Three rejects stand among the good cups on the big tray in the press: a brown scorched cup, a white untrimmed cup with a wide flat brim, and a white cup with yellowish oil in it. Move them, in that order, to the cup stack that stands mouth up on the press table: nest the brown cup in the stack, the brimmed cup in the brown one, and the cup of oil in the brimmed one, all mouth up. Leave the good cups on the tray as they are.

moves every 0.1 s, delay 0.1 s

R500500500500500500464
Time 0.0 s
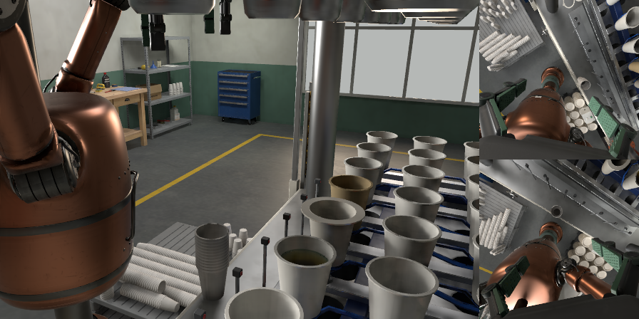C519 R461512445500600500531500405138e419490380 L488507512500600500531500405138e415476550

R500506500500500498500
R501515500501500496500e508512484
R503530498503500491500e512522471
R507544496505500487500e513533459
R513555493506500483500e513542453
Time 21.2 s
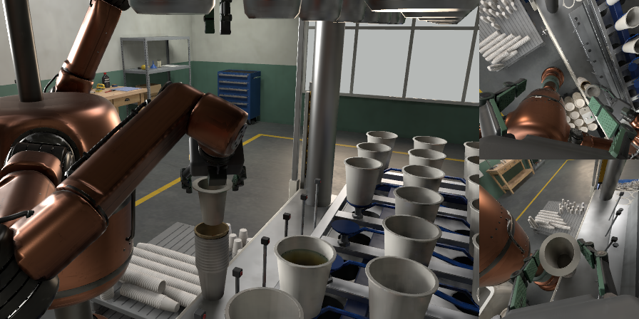C519 R487585450487567573599500517088e437567340 L488507512500600500531500405138e415476550

hold
hold
hold
hold
R500507501
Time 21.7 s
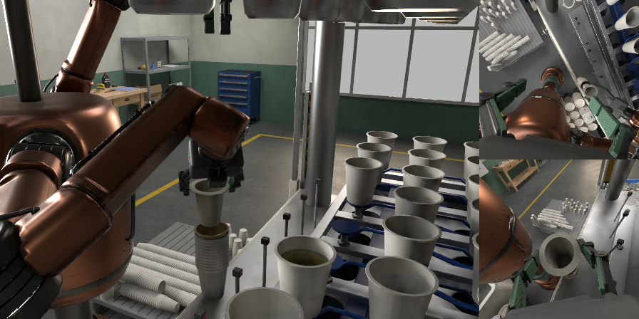C519 R486585450486567573598500518087e437568340 L488507512500600500531500405138e415476550

R500515501e498503498
R500527500e494507497
R500535500
R500537500500500500500
R500533500
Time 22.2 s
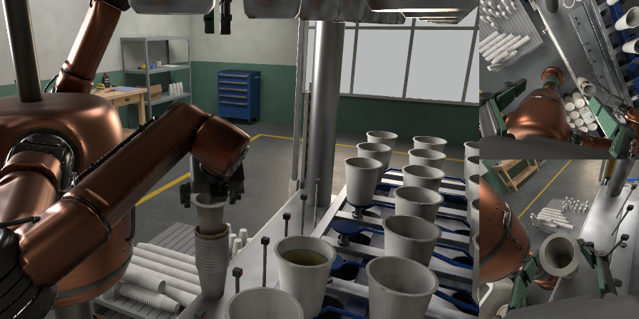C519 R486596450486567573598500519087e435571339 L487507512500600500531500405138e415477550

R500525500
R500518500
hold
R499505500
hold
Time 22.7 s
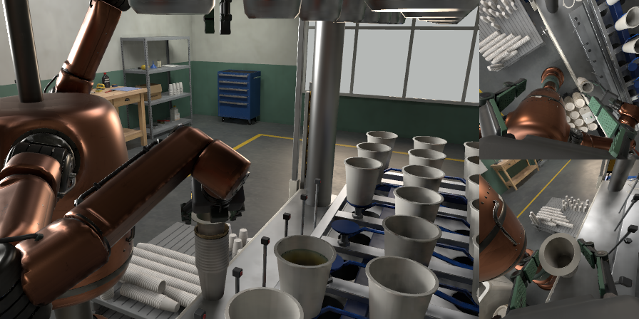C519 R486603450486567573598500519088e434574339 L487507512500600500531500405138e415477550

hold
hold
R500501500500500500519
hold
hold
R499499501
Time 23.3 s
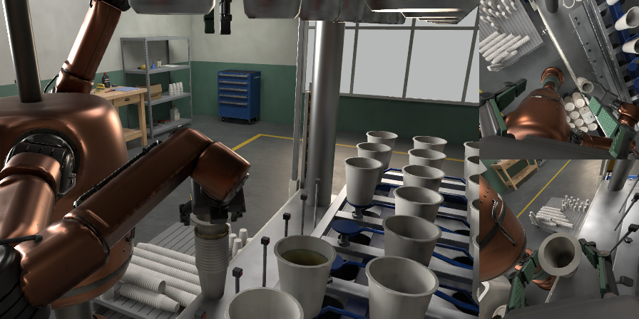C519 R486604450486567573598500519101e433574339 L488507512500600500531500405138e415477550

R499499501
hold
hold
hold
R500491498
R501481496
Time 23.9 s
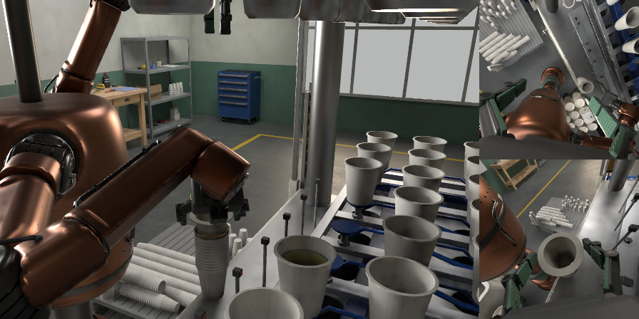C519 R486603450486567573598500519108e434574339 L488507512500600500531500405138e415477550

R502465492500501500500e500491499
R503453488500502500500 Le499498501
R505446483500508500500
R507444479500513500500
R508451477500519501500
